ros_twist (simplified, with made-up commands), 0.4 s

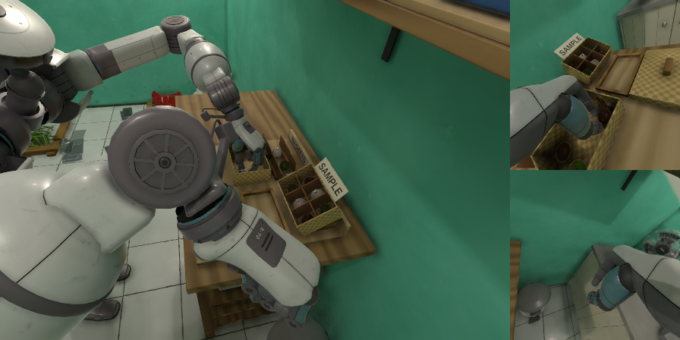R 756 -525 274, 0 0 -100, 86 -50 0, 4, tips 21 40 153, 24 76 154, 9 54 93. L 745 6 39, -6 -9 -99, -87 49 1, 5, tips 22 -40 154, 24 -76 155, 9 -54 93. Base. Camera 707 -678 649, 7 74 -67, 100 -5 6

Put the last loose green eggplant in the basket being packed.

right_twist: {linear: {x: 0.000, y: 0.000, z: 0.000}, angular: {x: 0.00, y: 0.00, z: 0.00}}
right_gripper: {position: 0.004}
right_thumb: {thumb_x: 0.000, thumb_y: 0.000, thumb_z: 0.000}
right_index: {index_x: 0.000, index_y: 0.000, index_z: 0.000}
right_middle: {middle_x: 0.000, middle_y: 0.000, middle_z: 0.000}
left_twist: {linear: {x: -0.006, y: -0.007, z: 0.000}, angular: {x: 0.00, y: 0.00, z: 0.00}}
left_gripper: {position: 0.004}
left_thumb: {thumb_x: 0.000, thumb_y: 0.000, thumb_z: 0.000}
left_index: {index_x: 0.000, index_y: 0.000, index_z: 0.000}
left_middle: {middle_x: 0.000, middle_y: 0.000, middle_z: 0.000}
cmd_vel: {linear: {x: 0.000, y: 0.000}, angular: {z: 0.000}}
